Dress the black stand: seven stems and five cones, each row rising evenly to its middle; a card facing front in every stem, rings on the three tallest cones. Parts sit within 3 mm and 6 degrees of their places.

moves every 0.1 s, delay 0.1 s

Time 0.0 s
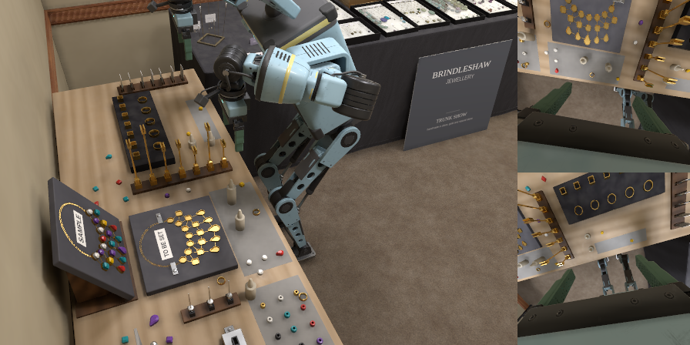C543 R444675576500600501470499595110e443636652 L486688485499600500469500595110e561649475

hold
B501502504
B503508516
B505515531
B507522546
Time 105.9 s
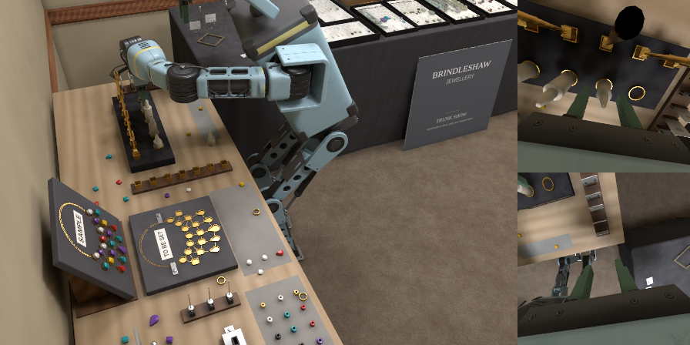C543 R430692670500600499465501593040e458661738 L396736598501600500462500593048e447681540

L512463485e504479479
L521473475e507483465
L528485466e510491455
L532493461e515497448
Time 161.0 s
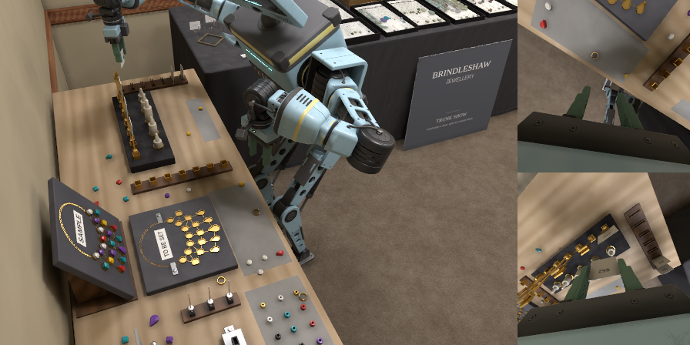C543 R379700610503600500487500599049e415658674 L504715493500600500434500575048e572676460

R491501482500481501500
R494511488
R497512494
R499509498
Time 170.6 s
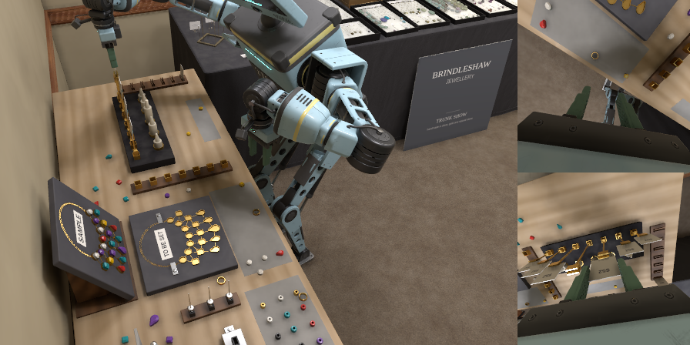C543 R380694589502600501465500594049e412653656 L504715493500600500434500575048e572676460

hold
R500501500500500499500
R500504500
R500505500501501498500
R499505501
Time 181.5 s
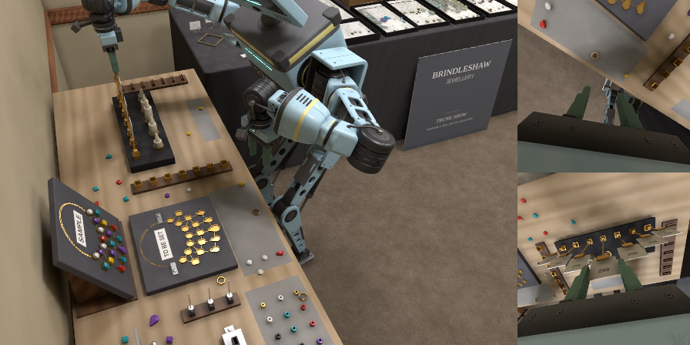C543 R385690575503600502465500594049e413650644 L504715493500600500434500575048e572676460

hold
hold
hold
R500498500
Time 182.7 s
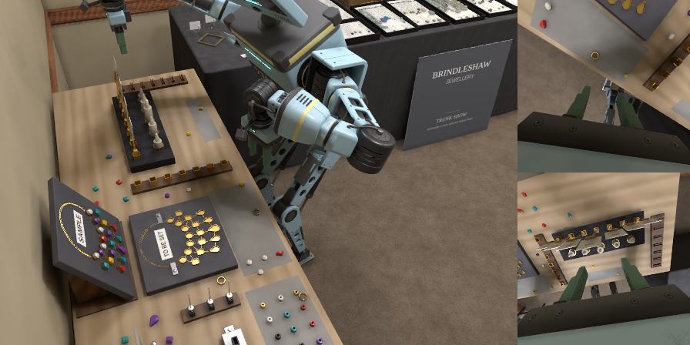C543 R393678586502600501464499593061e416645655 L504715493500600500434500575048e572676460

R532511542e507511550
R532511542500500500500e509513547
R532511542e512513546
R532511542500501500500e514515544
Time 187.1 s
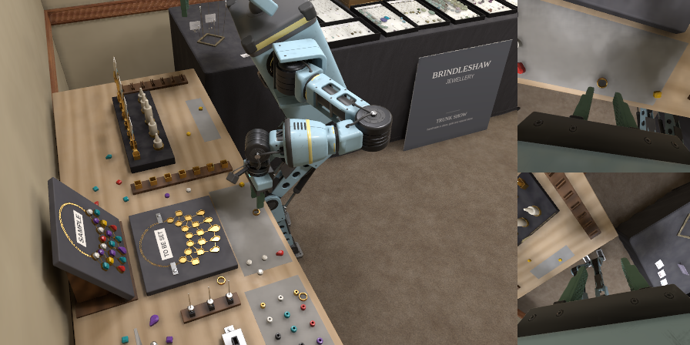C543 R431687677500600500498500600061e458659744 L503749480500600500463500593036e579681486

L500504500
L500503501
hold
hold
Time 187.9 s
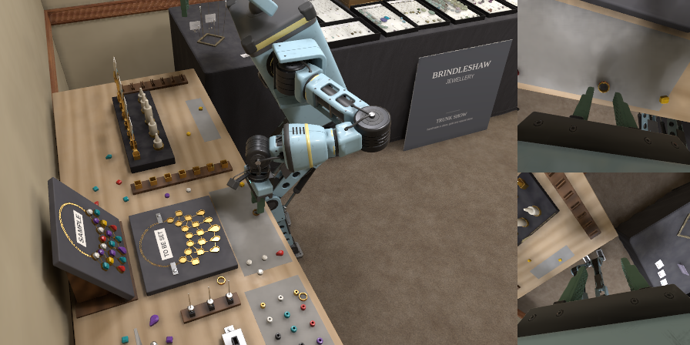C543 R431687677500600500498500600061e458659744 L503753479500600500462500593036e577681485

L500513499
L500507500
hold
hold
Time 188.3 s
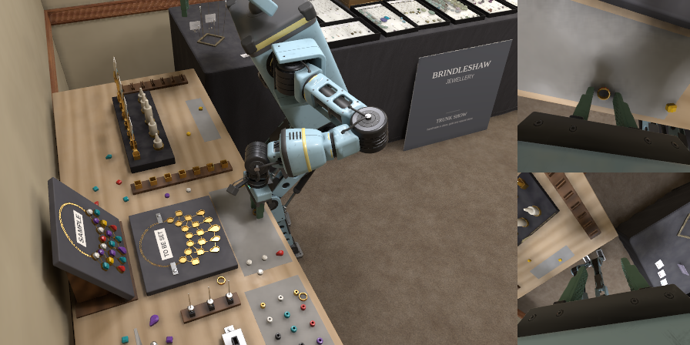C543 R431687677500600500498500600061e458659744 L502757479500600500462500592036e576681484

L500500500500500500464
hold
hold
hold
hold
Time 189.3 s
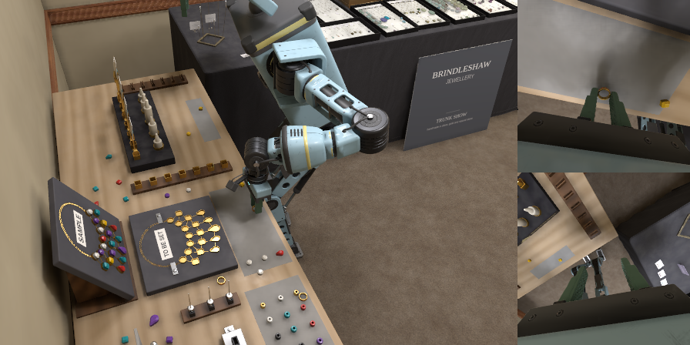C543 R431687677500600500498500600061e458659744 L501750480500600500462500592022e576682484

L474465529
L472466531
L470470534
L468475536
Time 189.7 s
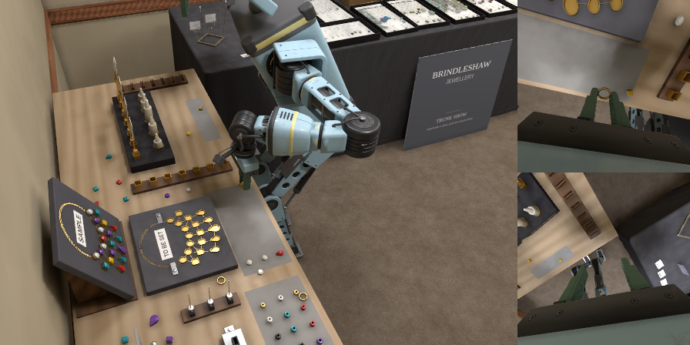C543 R431687677500600500498500600061e458659744 L490735493500600499462501592022e563681477

L466482538
L465488539
L465493540
L464495541
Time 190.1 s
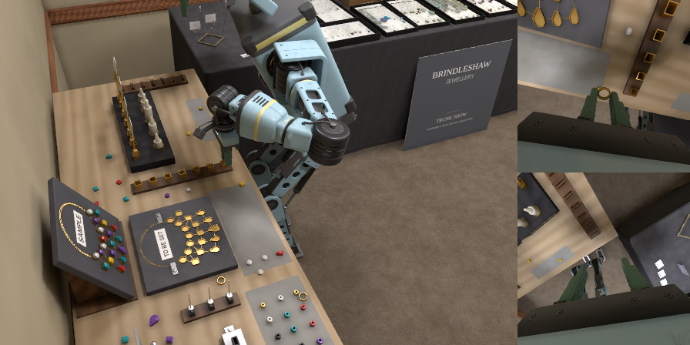C543 R431687677500600500498500600061e458659744 L475728509500600499462501592022e537681470

L464495541e433494500
L464496540
L463495541501501501500
L464496542
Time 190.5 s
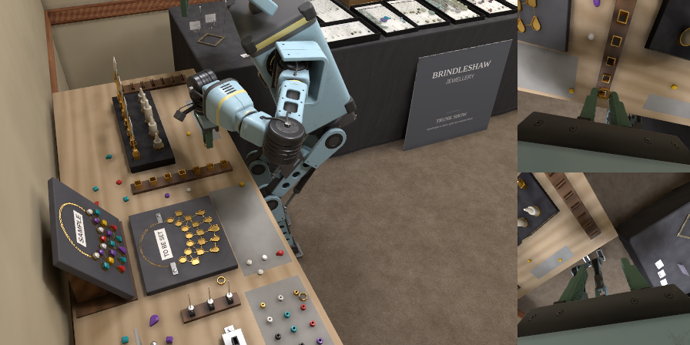C543 R431687677500600500498500600061e458659744 L460726527501600499462501592022e508678472

L464496541
L464496541e445494525
L464495541e448492530
L464495541e453493531
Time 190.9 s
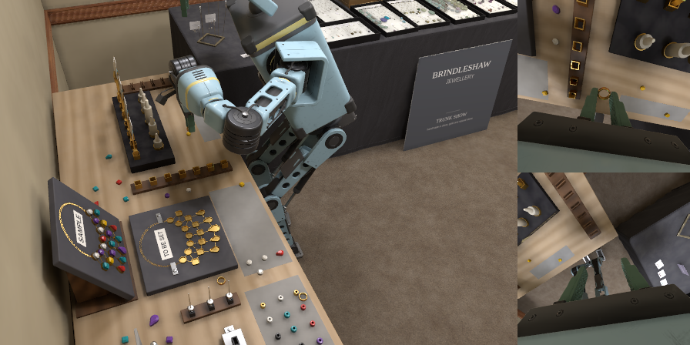C543 R431687677500600500498500600061e458659744 L444724545500600500463500593022e484676483

L464496541
L465497540
L464495540
L464495540
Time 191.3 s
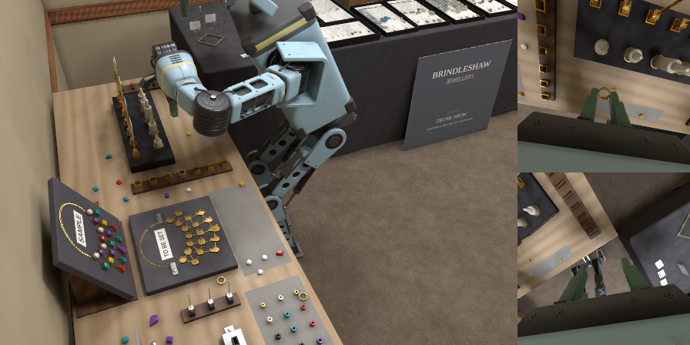C543 R431687677500600500498500600061e458659744 L430722560500600500463500593022e469675495

L464496541e469495544
L464496541e473494545
L464497541e476495547
L464500540
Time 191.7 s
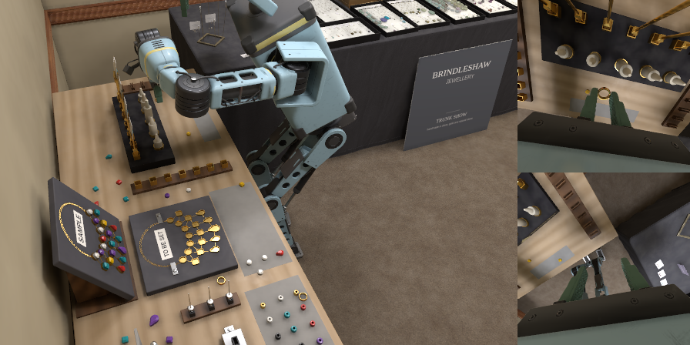C543 R431687677500600500498500600061e458659744 L412720580500600500463501593022e453672519

L465504538
L469507534501500500500
L478512524
L487516513
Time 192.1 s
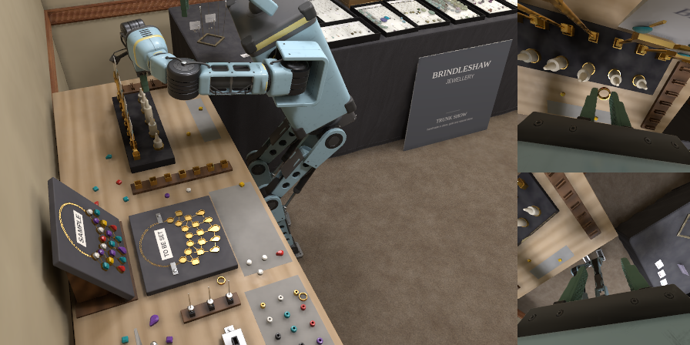C543 R431687677500600500498500600061e458659744 L399722596501600500462500593022e447674538

L494515504500500501500
L498509500
L500505500
L500503500
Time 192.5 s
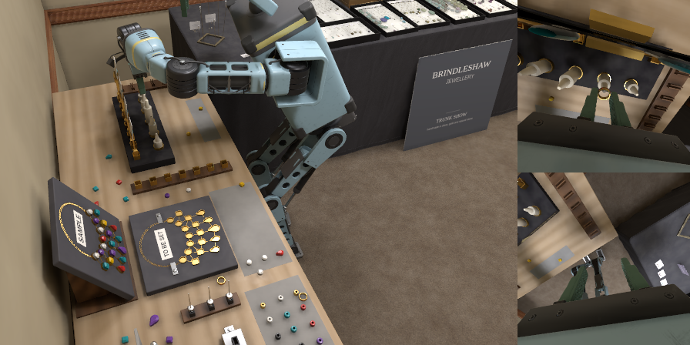C543 R431687677500600500498500600061e458659744 L396727598500600500463500593022e446677540

L500502500
hold
hold
hold
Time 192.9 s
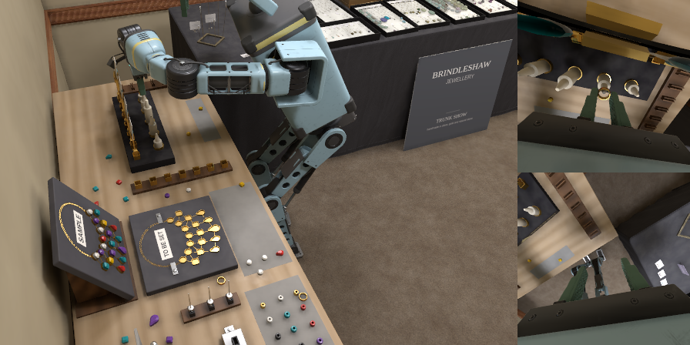C543 R431687677500600500498500600061e458659744 L396727598500600500463500593022e446677540

L500506500
L501512500499500500500
L501516500
L501516501e500504500
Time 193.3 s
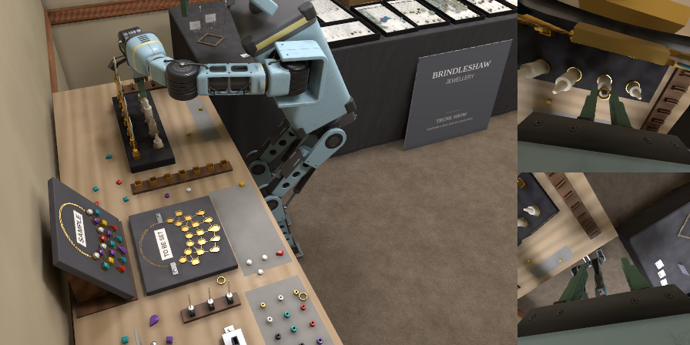C543 R431687677500600500498500600061e458659744 L396732598500600499463501593022e446680540

L500515500
L500511500
L500507500
hold
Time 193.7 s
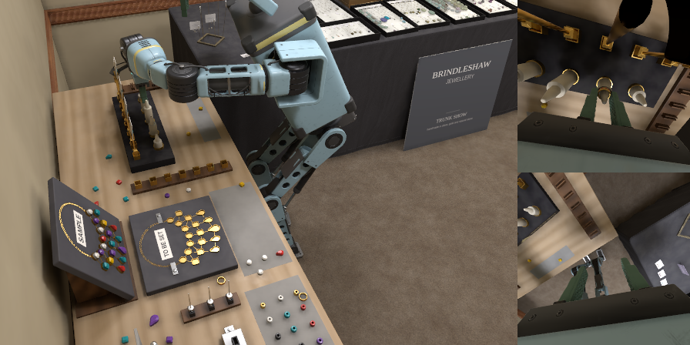C543 R431687677500600500498500600061e459659744 L397736598500600499463501593022e446681540

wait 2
L500501499500500500514
L500498499
L500486499
L501472498
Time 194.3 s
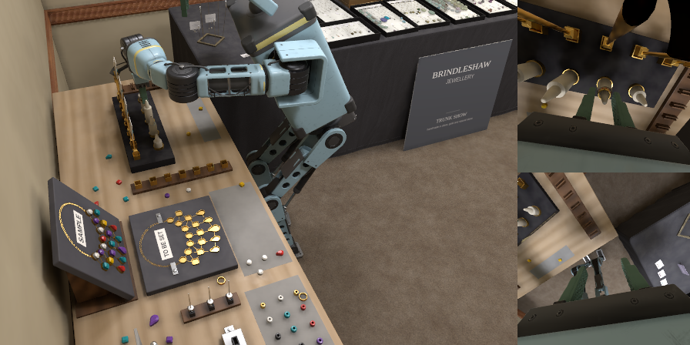C543 R431687677500600500498500600061e458659744 L397736598500600499463501593036e446681539

L506465492500501500500
L513467482500503500500
L521476469500505500500e510485463
L528488459500507500500
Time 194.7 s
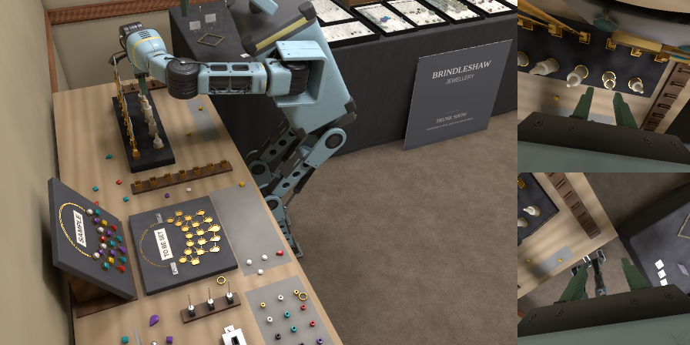C543 R431687677500600500498500600061e459659744 L401722593499600499465500594036e449673530

L532497454500508500500
L533500454500508499500
L533502453500508499500
L533503454500508499500e531502453
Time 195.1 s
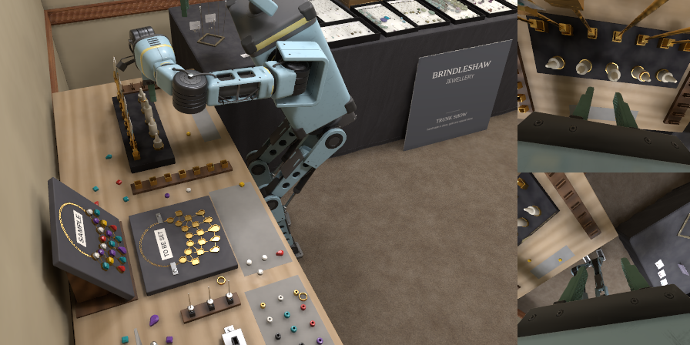C543 R431687677500600500498500600061e458659744 L414720573499600499476500597036e459674507

L533503454500508499500e534501456
L533503454500508500500e537503459
L533504453500508500500e541504461
L533503454500508499500
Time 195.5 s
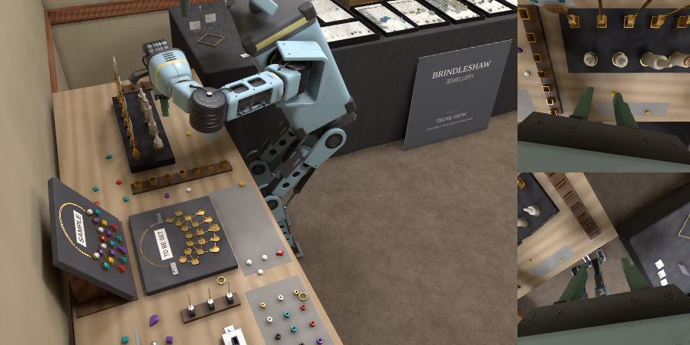C543 R431687677500600500498500600061e459658744 L429721554499600500488500599036e476675489

L533503454500508499500
L533503454499508500500
L532503454499508500500
L532503454500508499500
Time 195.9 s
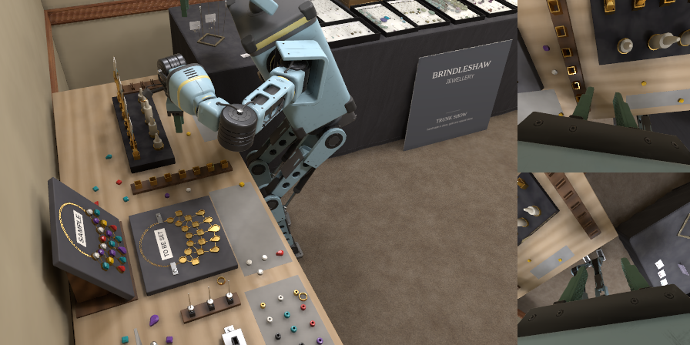C543 R431687677500600500498500600061e459658744 L443722534499600500500500600036e498678476

L533503454500508499500
L533502453499508500500
L533502454499508500500
L533503454500508499500
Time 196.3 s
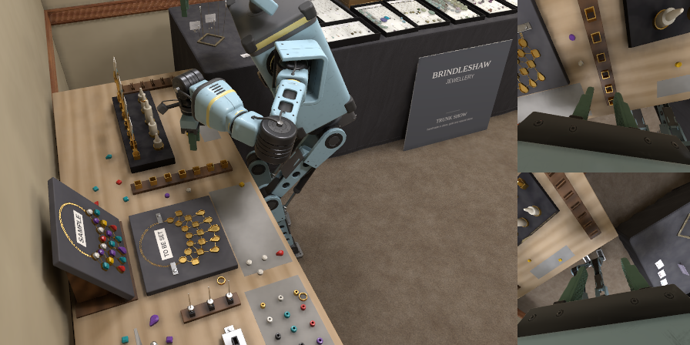C543 R431687677500600500498500600061e459658744 L457724514499600500512501599036e524680470

L533503454500508499500
L533503454500508500500
L532502454500508500500e550504507
L532502454499508500500e545506510
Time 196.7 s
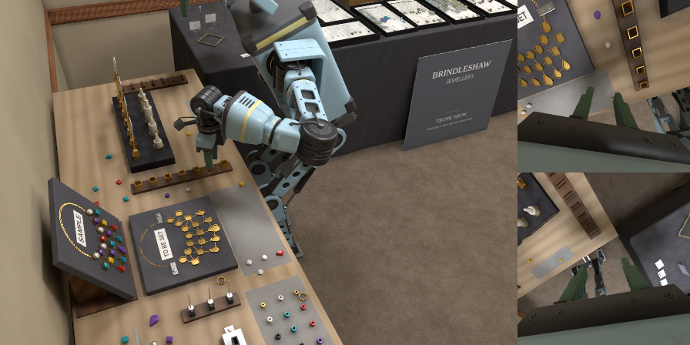C543 R431687677500600500498500600061e459659744 L472725494499600500524500597036e548680472

L533502454499508500500e540506512
L533502454500508500500
L533503454500508499500
L533503454499508499500
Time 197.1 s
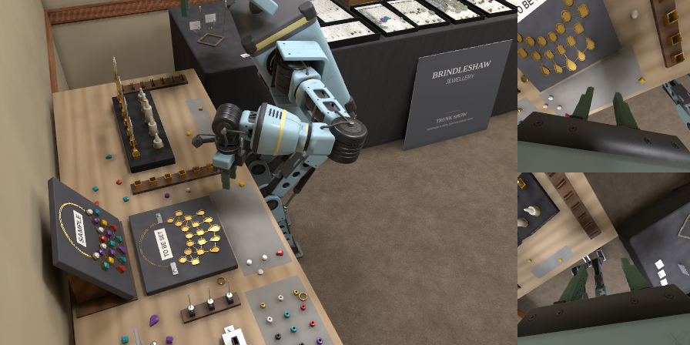C543 R431687677500600500498500600061e459659744 L486726474499600501535500594036e564682477

L532502454499508500500
L532502454499508500500e518502510
L533503454500508500500e513504508
L532503454500509500500e510502506
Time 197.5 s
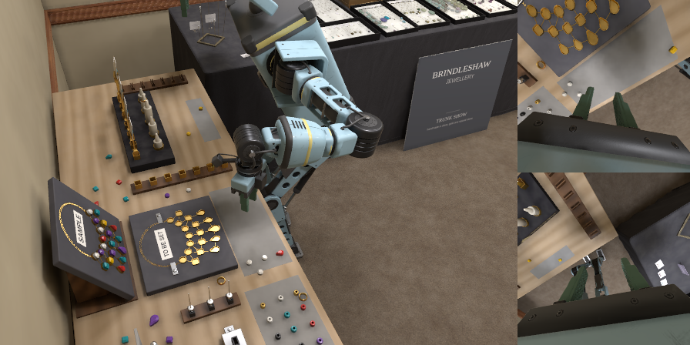C543 R431687677500600500498500600061e458659744 L500727454500600500546500589036e573683482

L532502454499509500500e505500503
L532503454499508500500e502499501
L533506455499508499500e500500500
L532508455499508499500e495500497
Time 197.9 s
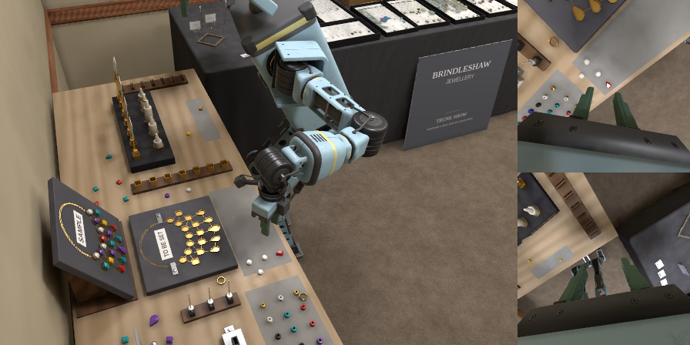C543 R431687677500600500498500600061e459658744 L515729434499600501557500582036e574683483

L531515456500508500500
L528522459500507500500
L526528461499506500500
L523533466499506499500
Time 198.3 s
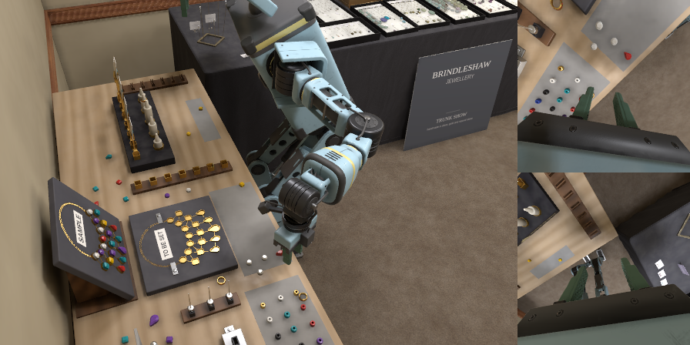C543 R431687677500600500498500600061e458659744 L528736416499600501565500576036e569683480

L516530476
L509524486499501500500
L503516494
L500510498
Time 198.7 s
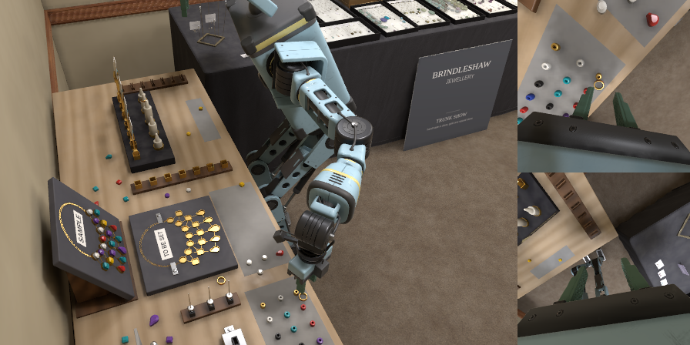C543 R431687677500600500498500600061e458659744 L535748407500600500568500573036e564684478

L498505499
L499503500
hold
hold
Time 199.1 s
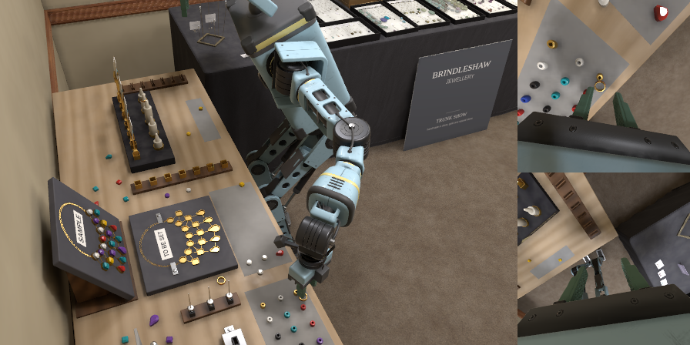C543 R431687677500600500498500600061e458659744 L535750407500600500568500573036e564684477

hold
L497502498
L495504495
L495503496
hold
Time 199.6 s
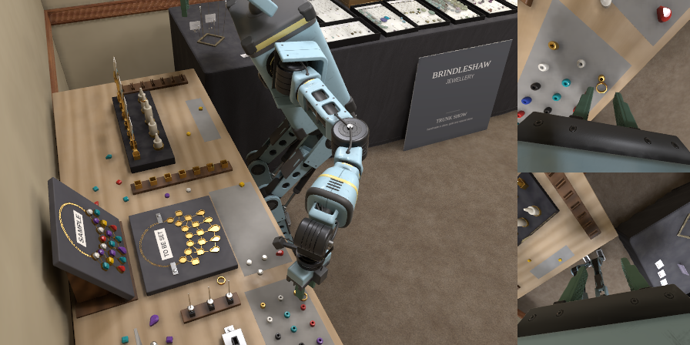C543 R431687677500600500498500600061e458659744 L533751406500600500568500573036e562684476

hold
hold
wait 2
L500501501
hold
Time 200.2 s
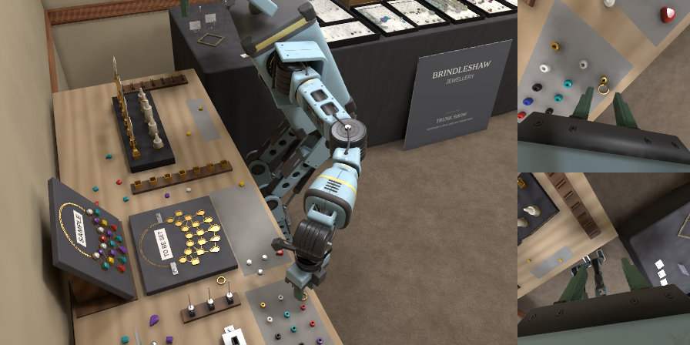C543 R431687677500600500498500600061e458659744 L533751406500600500568500573036e562684476

hold
hold
L500506499
L501512499
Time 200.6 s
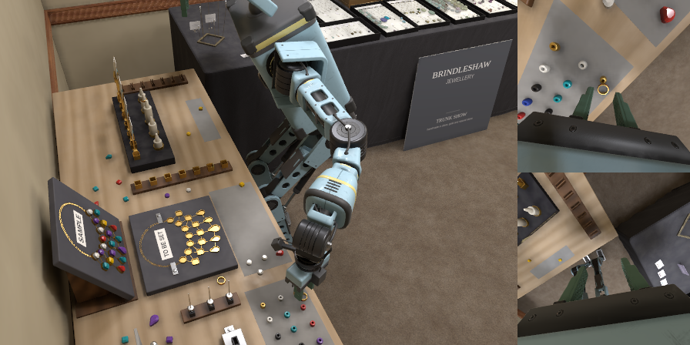C543 R431687677500600500498500600061e458659744 L533753406500600500568500573036e561684476

L500513500
L501510500
L500506500
hold
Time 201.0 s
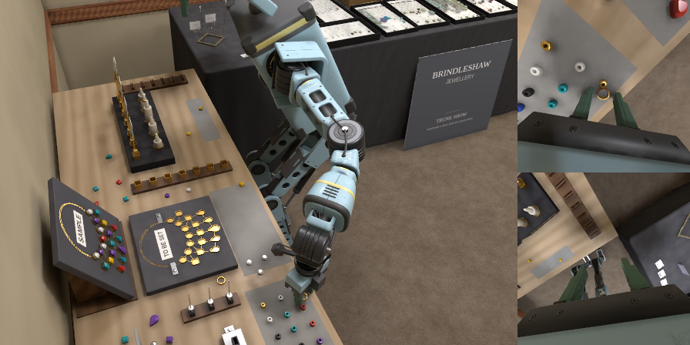C543 R431687677500600500498500600061e458659744 L533757406500600500568500573036e560685476

L500500500
L501500500500500500464
L501500500
hold
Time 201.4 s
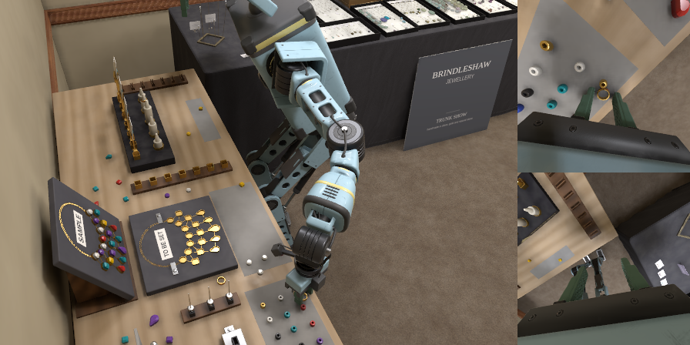C543 R431687677500600500498500600061e458659744 L533757406500600500568500573026e560685476

hold
hold
hold
L499486500
L497471502
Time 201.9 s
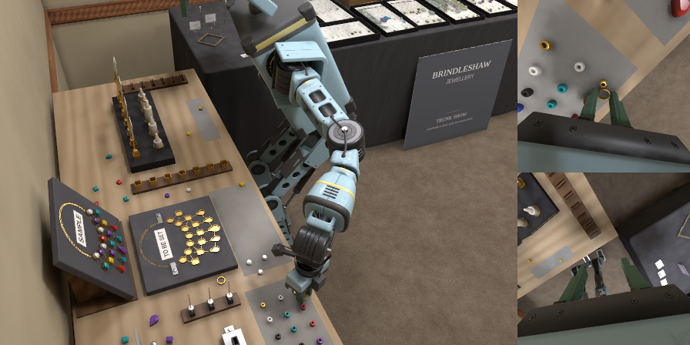C543 R431687677500600500498500600061e458659744 L533756406500600500568500573022e561685476

L491461512500498500500e514497505
L484458522500496499500e518497509
L479459529500495500500e518497509
L476463534501494500500e514496507
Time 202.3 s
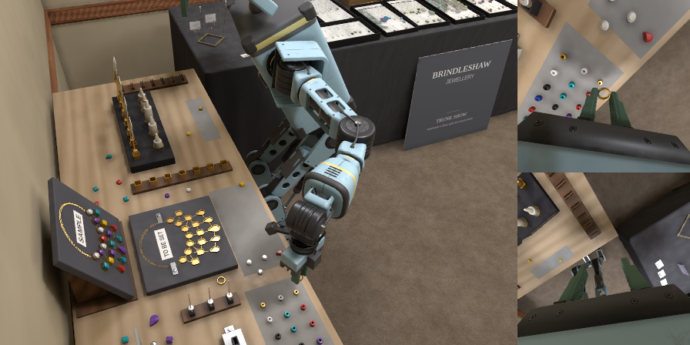C543 R431687677500600500498500600061e458659744 L527737414500600499565500576022e568683479

L473468537501493500500e509499505
L470474540501492500500
L468483543501492500500
L466490545501492500500
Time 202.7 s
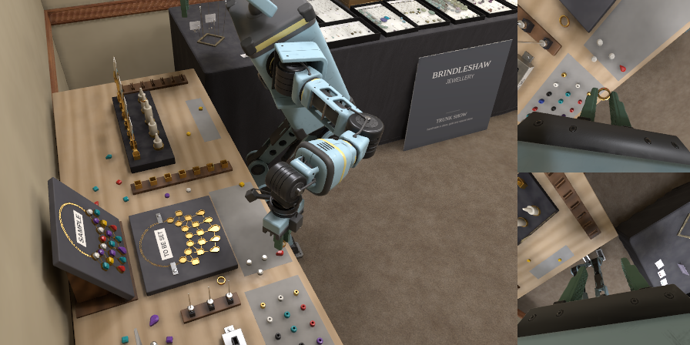C543 R431687677500600500498500600061e458659743 L515726430500600499556500583022e572682481

L465495547501491500500
L465496547501491500500e494502496
L465496547501492501500e489502494
L464496547501492501500e485500492
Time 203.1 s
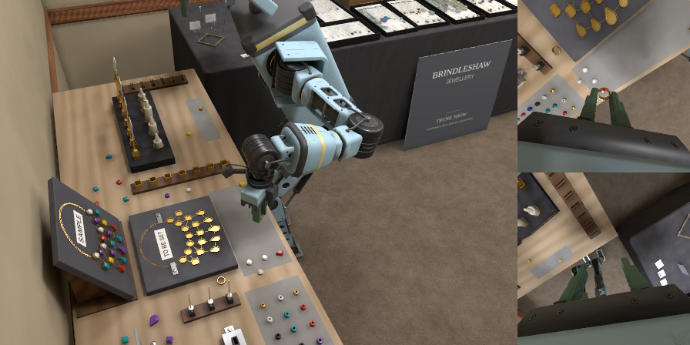C543 R431687677499600500498500600061e459658744 L500723450500600499545501589022e570682480

L466497548501491500500e482500491
L465496547501491500500e477498489
L466497547501491500500e473499488
L466495546501491501500
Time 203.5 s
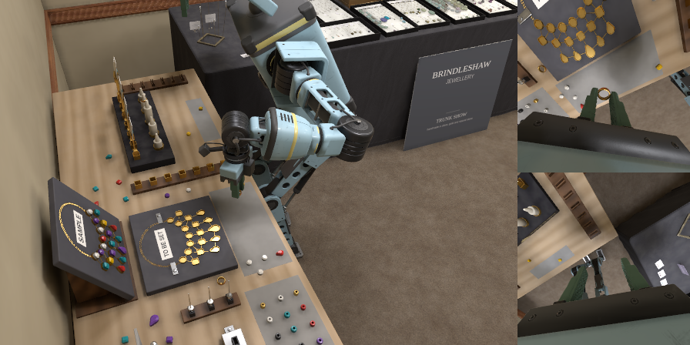C543 R431687677500600500498500600061e458659744 L485721470500600499532500595022e560682476

L466495546501492500500
L466496546501492500500
L466496546501491500500
L466495546500491500500
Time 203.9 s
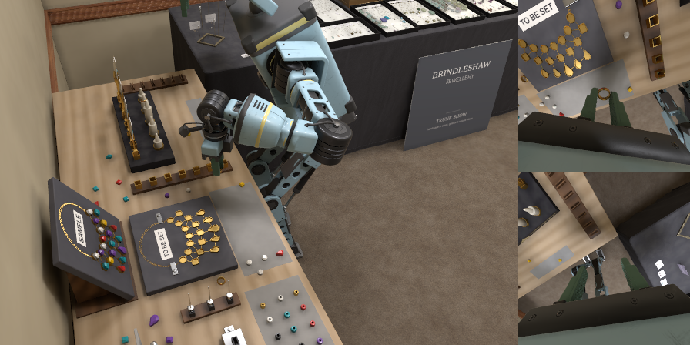C543 R431687677500600500498500600061e458659744 L472719488500600500522500598022e548680472

L467495546500491500500
L466495546501491501500
L466496546501491501500e446493502
L466496546501491500500
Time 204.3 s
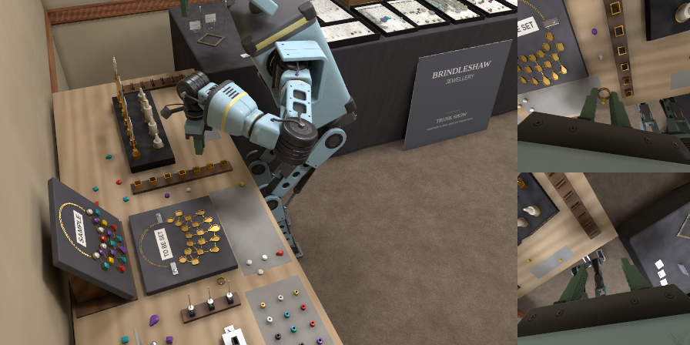C543 R431687677500600500498500600061e458659744 L456717510500600500507500600022e520678470

L467495545500491500500
L466495546500491500500
L466495546500491501500
L467495546501491501500
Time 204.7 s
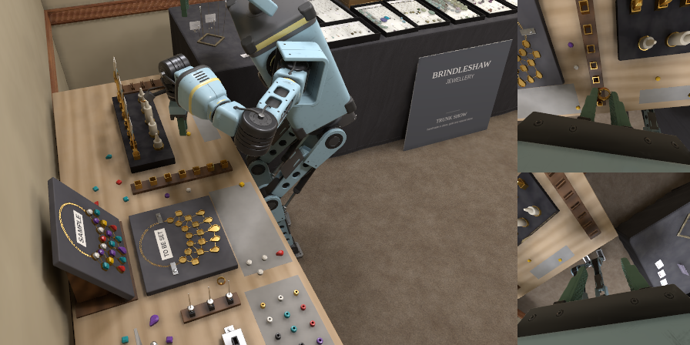C543 R431687677500600500498500600061e458659744 L441715530500600500493500600022e495675477

L467495546501492500500e451491528
L467495545500492500500e453491532
L466495546500491501500e457491534
L466495546500491501500
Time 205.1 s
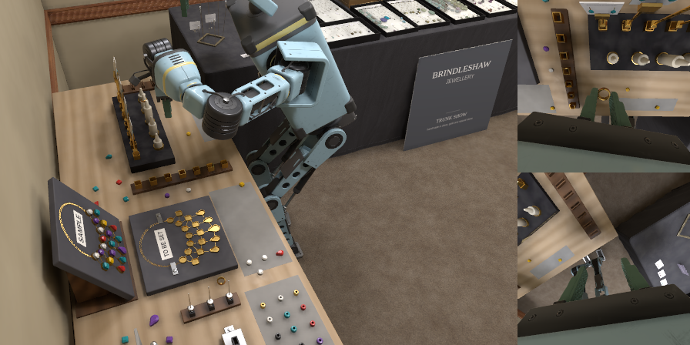C543 R431687677500600500498500600061e458659744 L427712549500600500480500598022e474672491

L467495545500492500500
L467495545501492500500
L466495546501491501500
L468497544500492501500
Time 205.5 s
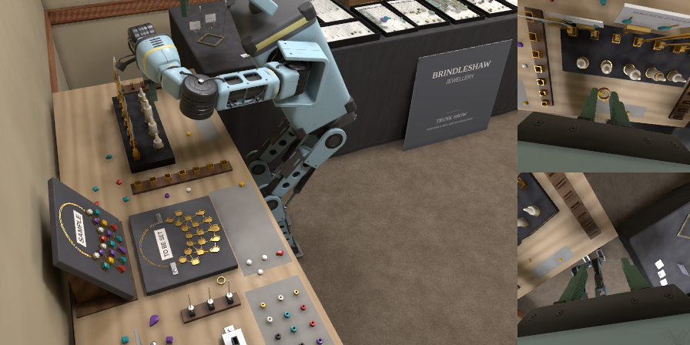C543 R431687677500600500498500600061e458659744 L412710569501600501468500595022e459669509

L474504536500495501500e481496537
L481513525500497501500
L490522512
L497528504
